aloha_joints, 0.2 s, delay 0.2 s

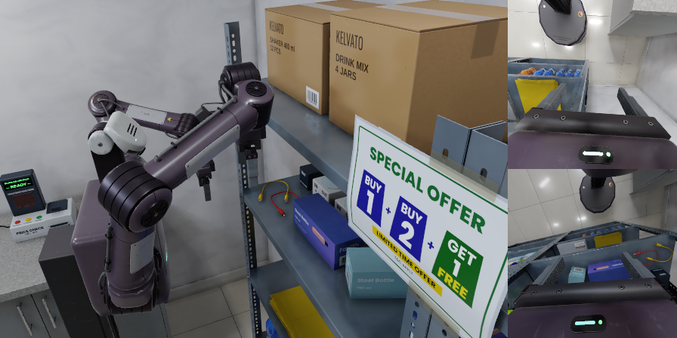R joints 170 21 -141 83 63 115 -81, 363 -105 1574, 0 0 -100, 0 100 0, 110. L joints 27 133 -13 139 -71 38 135, 286 372 1255, 0 0 -100, -8 100 0, 98. Torso joints 899. Base. Camera 220 -897 2012, 17 86 -48, 97 -23 -6
[0.464, 2.314, -0.228, 2.417, -1.235, 0.657, 2.351, 0.89, 2.971, 0.369, -2.459, 1.456, 1.097, 2.014, -1.417, 1.00, 0.899, 0.000, 0.000, 0.000]

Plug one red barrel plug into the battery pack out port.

[0.476, 2.316, -0.250, 2.413, -1.234, 0.653, 2.336, 0.89, 2.970, 0.359, -2.451, 1.452, 1.090, 2.010, -1.416, 1.00, 0.899, -0.020, -0.106, -0.172]
